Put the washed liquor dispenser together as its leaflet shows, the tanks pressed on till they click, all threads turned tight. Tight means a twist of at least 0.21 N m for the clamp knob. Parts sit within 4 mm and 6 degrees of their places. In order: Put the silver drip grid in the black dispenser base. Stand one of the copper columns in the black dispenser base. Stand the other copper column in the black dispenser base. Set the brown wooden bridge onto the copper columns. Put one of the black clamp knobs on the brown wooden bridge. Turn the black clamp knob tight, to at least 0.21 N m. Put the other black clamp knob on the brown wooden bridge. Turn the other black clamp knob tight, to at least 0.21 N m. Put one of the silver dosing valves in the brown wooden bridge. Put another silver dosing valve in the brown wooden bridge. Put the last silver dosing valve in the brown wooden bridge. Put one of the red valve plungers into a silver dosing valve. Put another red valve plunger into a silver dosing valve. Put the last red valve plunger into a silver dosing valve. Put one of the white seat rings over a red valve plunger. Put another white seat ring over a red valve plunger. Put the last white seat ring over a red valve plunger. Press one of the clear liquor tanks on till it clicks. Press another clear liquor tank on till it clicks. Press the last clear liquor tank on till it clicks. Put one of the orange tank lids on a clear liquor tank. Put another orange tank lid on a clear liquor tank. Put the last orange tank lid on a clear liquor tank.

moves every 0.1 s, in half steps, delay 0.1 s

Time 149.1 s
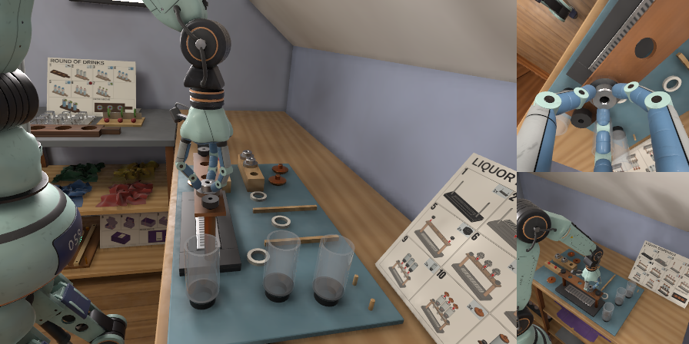C525 R479569386500600500594500535024t500482646i519511647m482511646e415448391

R500500500500494500500t500504499i494496498m505497498
Rt500499500i500501500m499500500
R500496500t500497500i502502500m497501500
R500478502500502500500t500495500i504502500m496502500
R501462508500506500500t500483499i513507499m486508499
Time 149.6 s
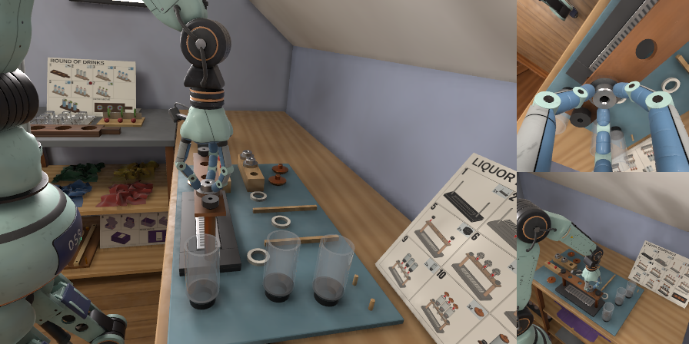C525 R479569386500600500593500537029t500480647i520512647m481512647e415448391

R508458533t500482499i514508499m486508500
R515468563500504500500i510506499m489506500
R524486594500504500500t500495500i505503500
R529504616500504500500
R529518622500506500500
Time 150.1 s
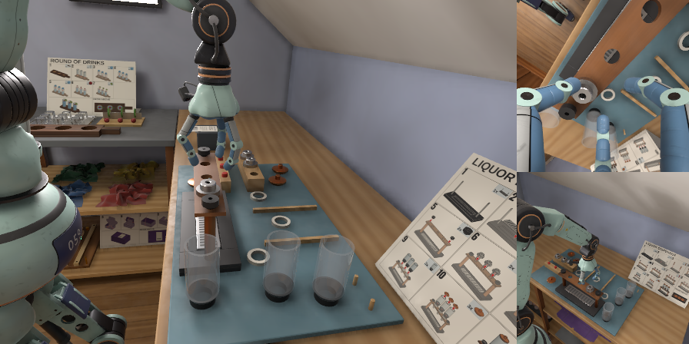C525 R482561399500600499594500533061t500461646i533519646m467519646e412447393

R529524622502508500500
R530526624502508500500
R530526624502508500500
R529528622502508500500
R529528622504508500500
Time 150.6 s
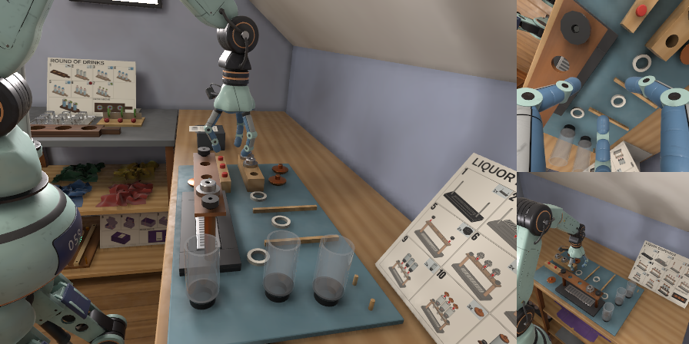C525 R490566432500600499596500527062t500461646i534519647m467520646e425454405

R527528622504508500500
R529530620502508500500
R529536620502506498500
R529542614502504498500
R522550590502504500500
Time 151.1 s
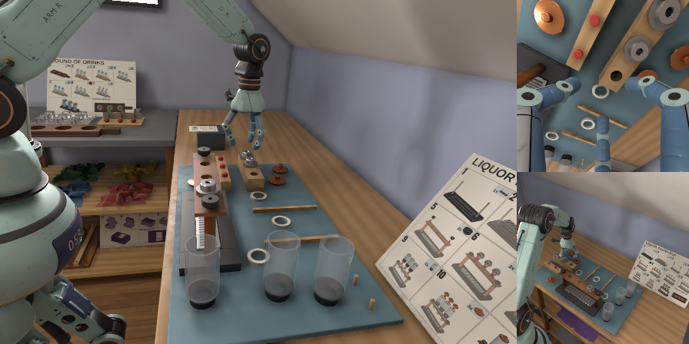C525 R498574465500600499598500520062t500461646i534519647m467520646e437467422

R515556563
R510550533
R503538512
R500520502
hold
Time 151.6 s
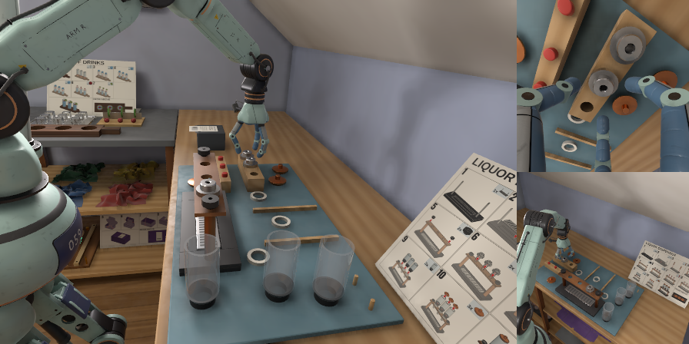C525 R502587480500600499598500518062t500461646i534519647m467520646e444480433

hold
hold
R502512500t500512500i490494500m510494500
R502524500
R502526500t500512500i489494500m510494500
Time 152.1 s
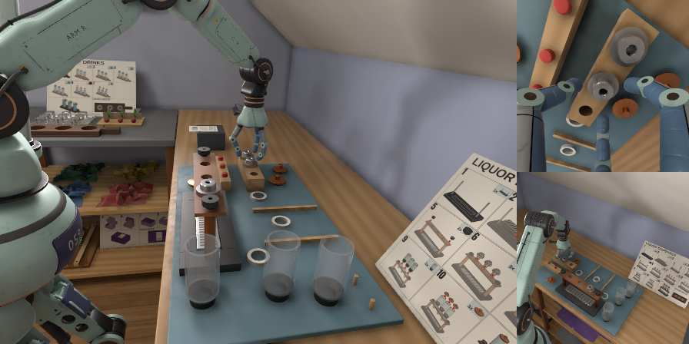C525 R502589480500600500598500518052t500467647i530517647m470517647e444481433

R500522500t500512500i489494500m510494500
R500512500t500512500i489494500m510494500
Rt500503500i497498500m503498500
Rt500502498i496498497m504498497
Rt500507495i490494493m510494494
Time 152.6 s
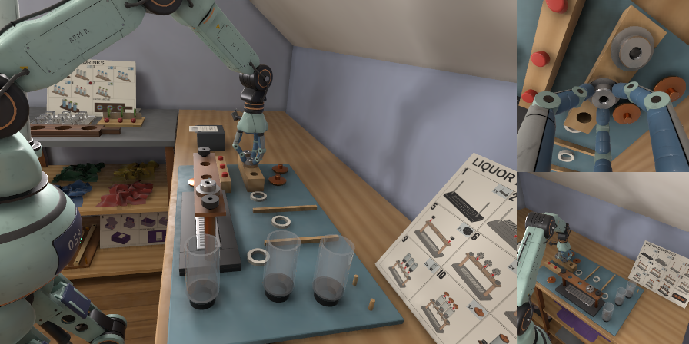C525 R502593480500600500598500518028t500479647i519511648m481511647e445483434

Rt500512494i485491491m514492492
Rt500511495i487492493
R500498500
R500484500
R500466500
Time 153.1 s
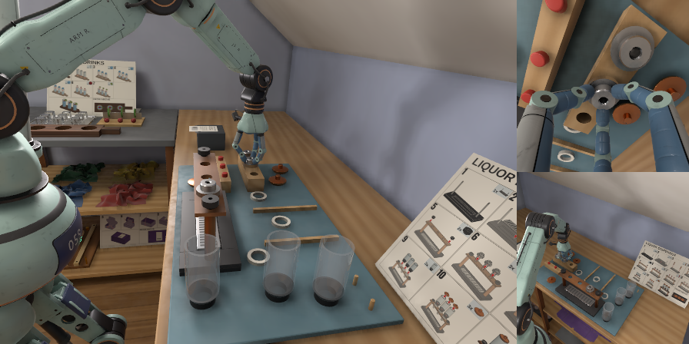C525 R502593480500600500598500518025t500480646i518510645m482510645e445483434

R500446498
R500430496
R491424475
R480426448
R473434420
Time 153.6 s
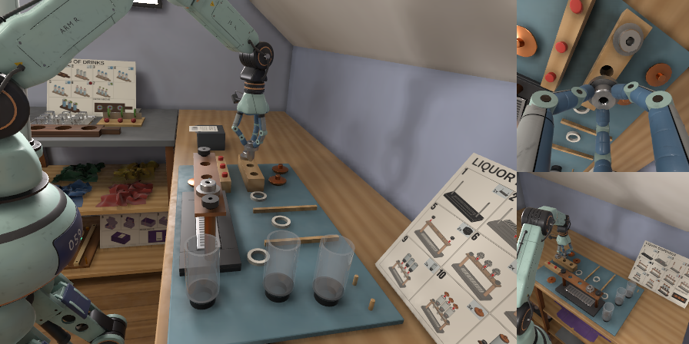C525 R501576476500600500598500518025t500480646i518510645m482510645e441475430

R467442401
R464454393
R462460390
R462462388
R462462388
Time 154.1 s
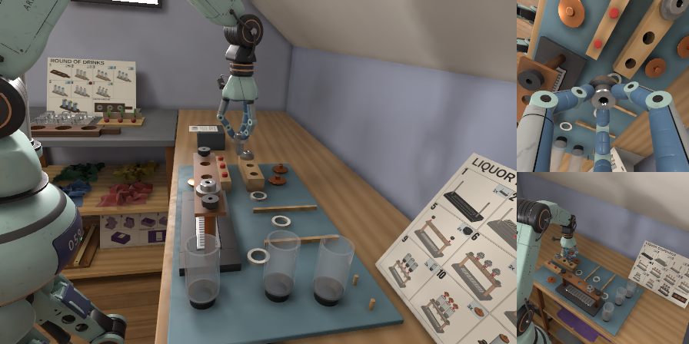C525 R492562449501600501598499518025t500480646i518510645m482510645e428457412

R464464389
R462466390
R462470388
R462476388
R467494405
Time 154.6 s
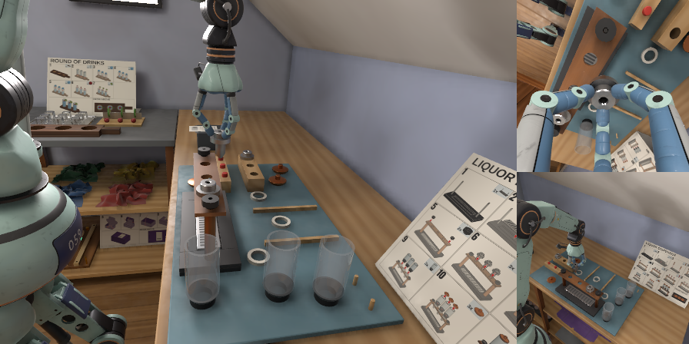C525 R481553419501600501598499518025t500480646i518510645m482510645e411447397

R476512424
R485526455m512492494
R494530481
R499520494
hold
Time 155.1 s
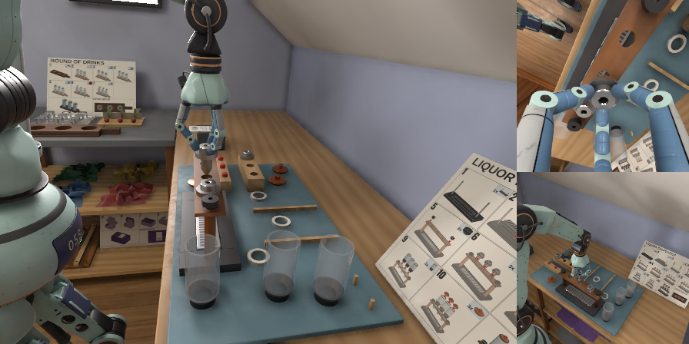C525 R476558405500600500598500518025t500480646i518510645m482510645e406445394

hold
hold
R500510500
R498522500
R498532500
R500538500
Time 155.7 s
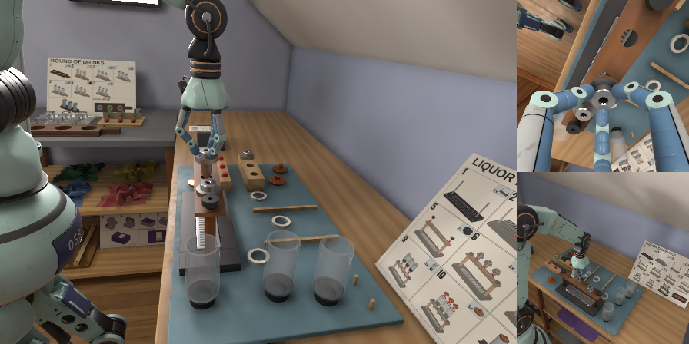C525 R476560405500600500598500518025t500480646i518510645m482510645e407445394

R500536500
R500530500
R500520502
R500512500
R500506500
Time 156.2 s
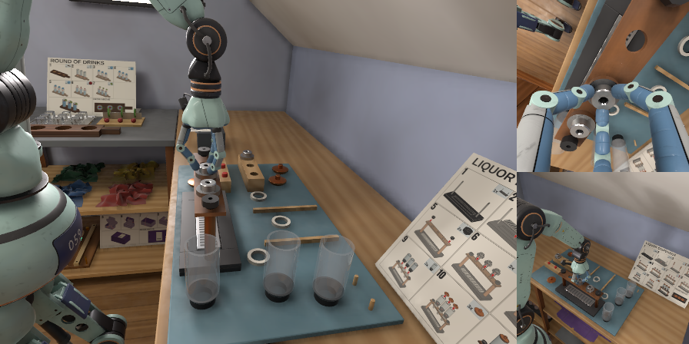C525 R476569405500600500598500518025t500480646i518510645m482510645e413447395

hold
hold
R500500500500498500500t500508497i491494496m509494496
R500500500500496500500t500503499i497498499m503498499
R500500500500496500500t500499500i501500500m499501500
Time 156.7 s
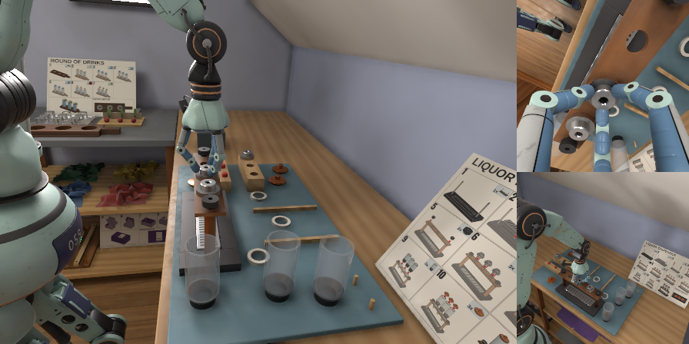C525 R476570405500600500598500519025t500480646i518510645m482510645e414447395

R500496500t500497500i503502500m497502500
R500478502500502500500t500495500i504502500m496503500
R501460508500504500500t500482500i515509500m485509500
R507456531500504500500t500484501i513508501m488508501
R517462563
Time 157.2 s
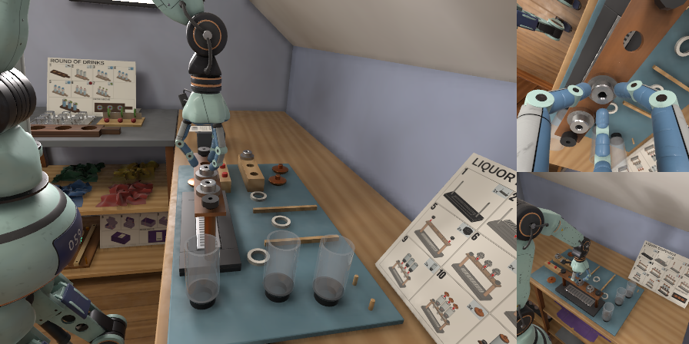C525 R476565406500600500598500519039t500472646i523513646m476513646e411446395

R524482594t500497500
R529500616m498501500
R531512621
R531516621
R529520622
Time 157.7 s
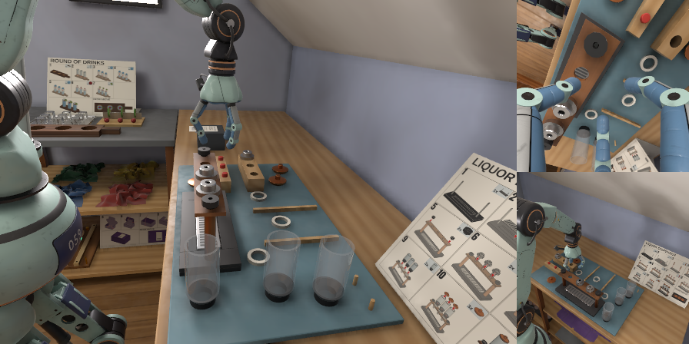C525 R483561431500600499598500518061t500461646i533519647m467519646e417449402

R530522624
R530522625
R532522623
R531524619
R531530619
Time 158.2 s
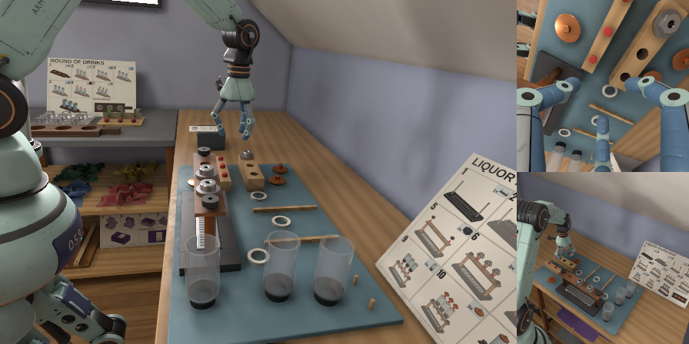C525 R491566464500600499598501518062t500461646i533519647m466520646e430461419

R529542616
R526554608
R521566582
R514570551
R509556523
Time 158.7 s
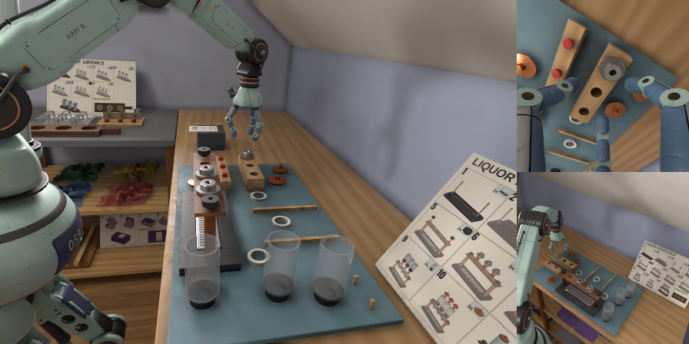C525 R498579493499600499598501518062t500461646i533519647m466519646e441481438

R503538506
R502520500502500498500
hold
R500502500
hold
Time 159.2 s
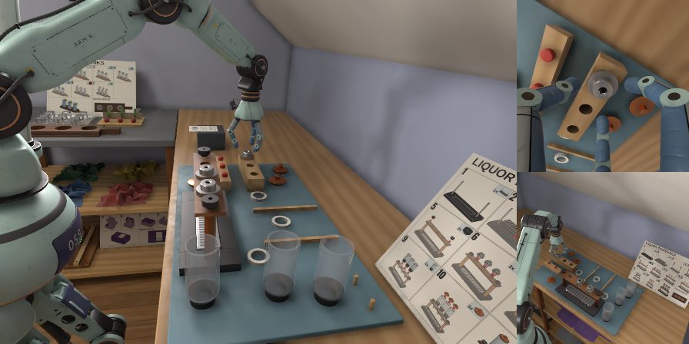C525 R499588496500600500598500518062t500461646i533519647m466520646e443487441

hold
hold
R500512500t500511500i490494500m510494500
R500524500t500512500
R500526500t500512500i489494500m510494500
R500520500t500512500i489494500m510494500
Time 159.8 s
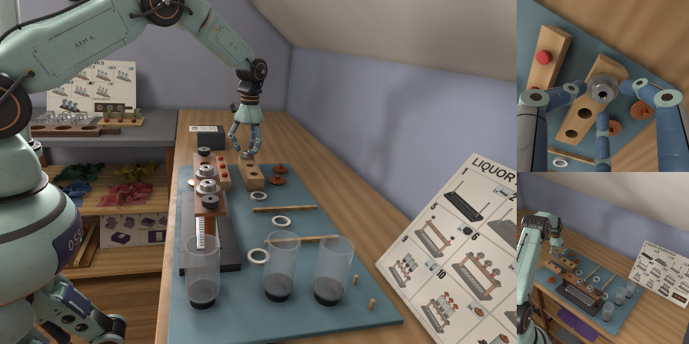C525 R499591496500600500598500518043t500471646i526515647m474515646e443488442

R500512500t500512500i489494500m510494500
Rt500505500i493496500m508496500
Rt500502498i496497497m504498498
Rt500507495i490494493m510495494
Rt500512494i485491490m515492491
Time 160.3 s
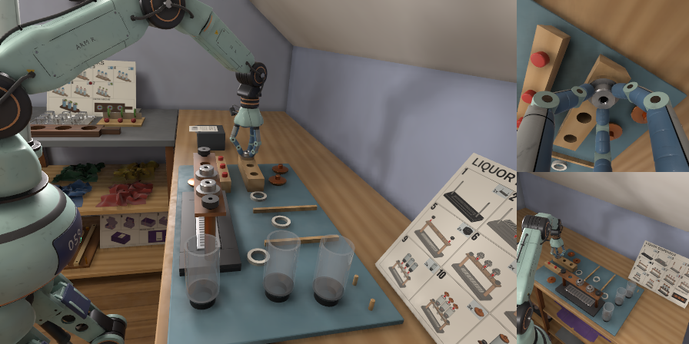C525 R499593496500600500598500518027t500479647i518510647m481511647e444489442

Rt500511495i485492492m514492492
Ri486493493
hold
hold
R500480500m513492493
R500460500
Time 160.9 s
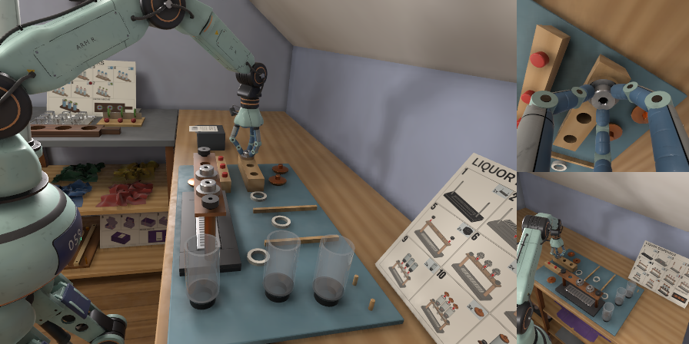C525 R499593496500600500598500518025t500480646i518509646m482510646e444489442

R500440498
R497426492
R488420467500502500500
R479422440500504500500
R471430415500506500500
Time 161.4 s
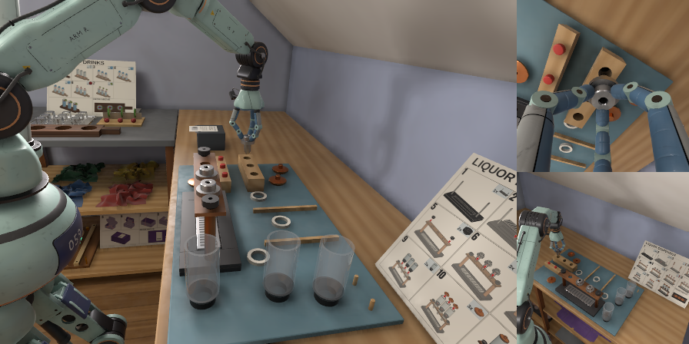C525 R498577493501600500598499517025t500480646i518510646m481510646e440480437

R465438399498508500500
R462448393498508502500
R462452392498508502500
R460454390498510502500
R460456388498510502500
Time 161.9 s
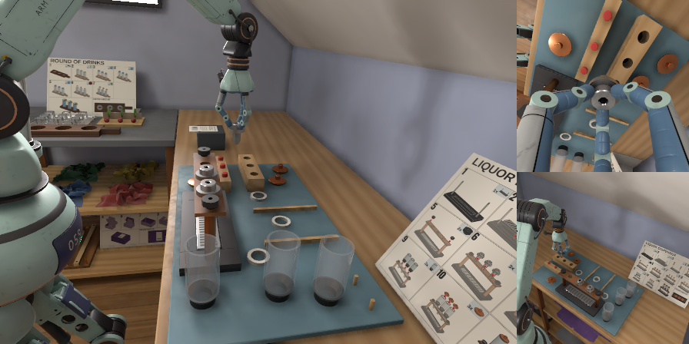C525 R489561467501600500599499511025t500480646i518510646m481510646e427459418

R460458388498508502500
R460460388498508502500
R460472388498508500500
R462488392498506500500
R471514415498504502500
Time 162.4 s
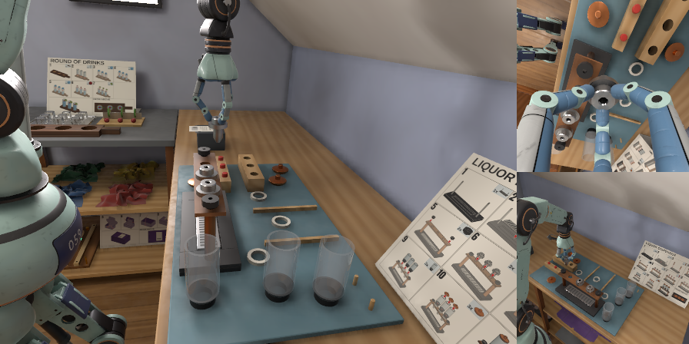C525 R478550437501600501600499503025t500480646i518510646m481510646e409446400

R482536444
R491540473
R497532490
R500518498
hold
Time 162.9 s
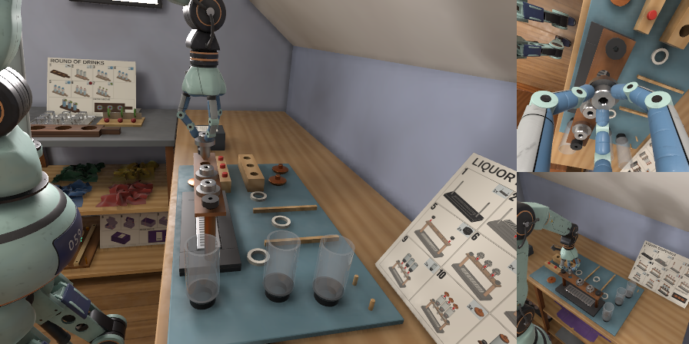C525 R473557424500600500600500501025t500480646i518510646m481510646e406445397

hold
hold
R500510500
R500522500
R500532500
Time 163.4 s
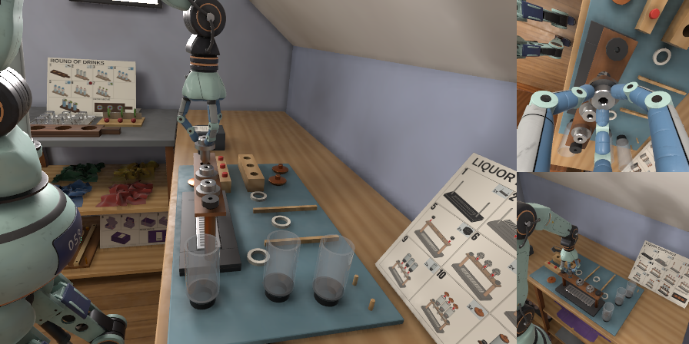C525 R473560424500600500600500501025t500480646i518510646m481510646e407445397

R500538502i487494494m513491493
R500536502
R500530502
R500520500
R500512500
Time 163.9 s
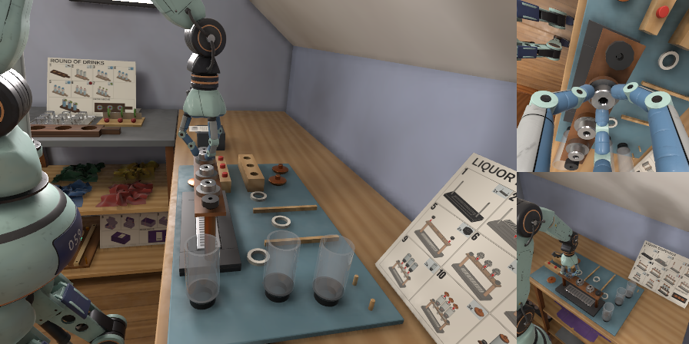C525 R473569424500600500600500501025t500480646i517510646m481510646e413447399

hold
hold
hold
R500500500500498500500t500505498i493497497m507496497
R500500500500496500500t500499500i499500500m501500500
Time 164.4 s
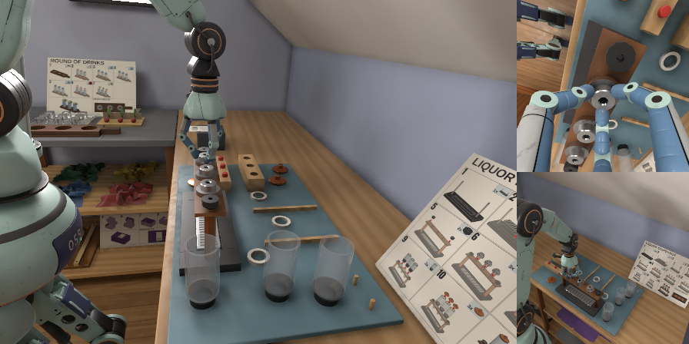C525 R473570424500600500600500501025t500480646i517510646m481510646e414448400

R500500500500496500500t500498500i502501500m498501500
R500496500t500496500i504502500m497502500
R500480500500502500500t500491500i508505500m492505500
R503466506500504500500t500491500i508505500m492505500
R507464531m495504501
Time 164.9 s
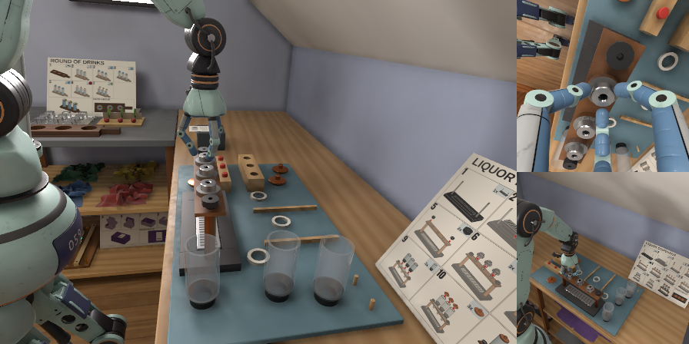C525 R473567424500600500600500502038t500473646i523513646m476513646e413447399

R517470561500498500500t500497501
R524484590500492500500i501501501
R530502607500490500500
R528528606500488500500
R525552596502486500500
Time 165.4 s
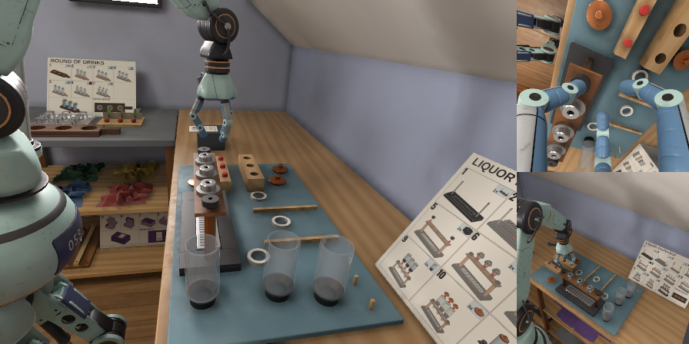C525 R479563445500600499600500507048t500468647i528516647m472516647e417450405

R520582572502486500500
R513600549502488500500
R507598525502492500500
R503580512502496498500
R500558502502498498500
